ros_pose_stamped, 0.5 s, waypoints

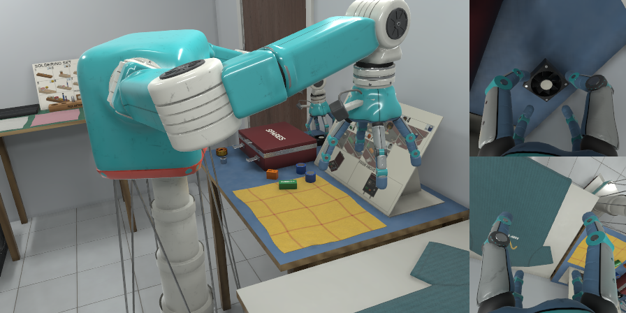R 438 -416 344, 0 0 -100, 0 100 0, 126, tips 0 -73 123, 72 0 123, 0 72 123, -72 0 123. L 502 583 52, 11 3 -99, -24 97 0, 74, tips 0 44 123, 44 0 124, 0 -43 123, -44 0 123. Base. Camera 275 -1046 620, -8 92 -37, 100 5 -7
right_pose: {position: {x: 0.4380, y: -0.4164, z: 0.3438}, orientation: {x: 0.000, y: -1.000, z: 0.001, w: 0.001}}
right_gripper: {position: 0.1261}
right_thumb: {thumb_x: 0.0000, thumb_y: -0.0726, thumb_z: 0.1232}
right_index: {index_x: 0.0724, index_y: 0.0000, index_z: 0.1233}
right_middle: {middle_x: 0.0000, middle_y: 0.0724, middle_z: 0.1233}
right_ring: {ring_x: -0.0724, ring_y: 0.0000, ring_z: 0.1233}
left_pose: {position: {x: 0.5024, y: 0.5828, z: 0.0521}, orientation: {x: -0.123, y: 0.991, z: 0.010, w: 0.057}}
left_gripper: {position: 0.0736}
left_thumb: {thumb_x: 0.0000, thumb_y: 0.0437, thumb_z: 0.1230}
left_index: {index_x: 0.0436, index_y: 0.0000, index_z: 0.1236}
left_middle: {middle_x: 0.0000, middle_y: -0.0433, middle_z: 0.1234}
left_ring: {ring_x: -0.0435, ring_y: 0.0000, ring_z: 0.1230}
base: {forward: 0.0000, left: 0.0000, turn_left: 0.000}

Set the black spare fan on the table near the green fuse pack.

right_pose: {position: {x: 0.4374, y: -0.4171, z: 0.3439}, orientation: {x: -0.007, y: -1.000, z: -0.001, w: 0.004}}
left_pose: {position: {x: 0.5004, y: 0.5827, z: 0.0221}, orientation: {x: -0.126, y: 0.990, z: 0.007, w: 0.059}}
left_gripper: {position: 0.0624}
left_thumb: {thumb_x: 0.0000, thumb_y: 0.0357, thumb_z: 0.1230}
left_index: {index_x: 0.0356, index_y: 0.0000, index_z: 0.1236}
left_middle: {middle_x: 0.0000, middle_y: -0.0353, middle_z: 0.1234}
left_ring: {ring_x: -0.0355, ring_y: 0.0000, ring_z: 0.1230}
